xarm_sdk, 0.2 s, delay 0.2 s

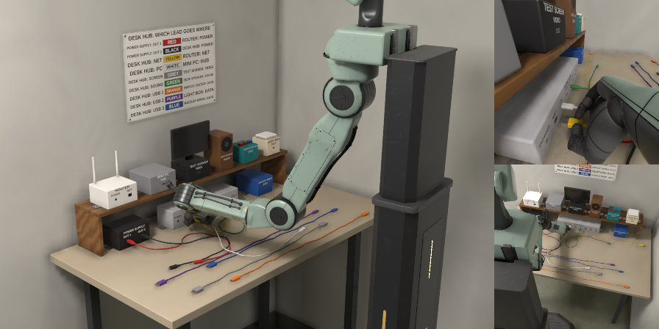R 703 -80 805, 54 -18 -83, -23 -97 6, 2, tips 20 41 129, 24 69 132, 8 54 76, -14 51 67. Base. Camera -765 1601 1760, 56 -76 -32, -80 -59 0
arm.set_servo_cartesian([703.5, -79.7, 804.9, 175.5, -34.1, -10.6])
arm.set_gripper_position(12)
arm.move_thumb(19.9, 41.0, 129.0)
arm.move_index(24.2, 69.2, 131.7)
arm.move_middle(8.0, 54.4, 76.1)
arm.move_ring(-14.2, 51.2, 67.2)
base.move(0.0, 0.0, 0.0)

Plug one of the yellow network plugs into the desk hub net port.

arm.set_servo_cartesian([708.6, -79.9, 805.4, 175.6, -34.1, -10.8])
arm.set_gripper_position(0)
arm.move_thumb(25.5, 63.1, 116.6)
arm.move_index(28.7, 48.6, 118.3)
arm.move_middle(8.0, 53.7, 76.8)
arm.move_ring(-14.2, 51.3, 67.2)
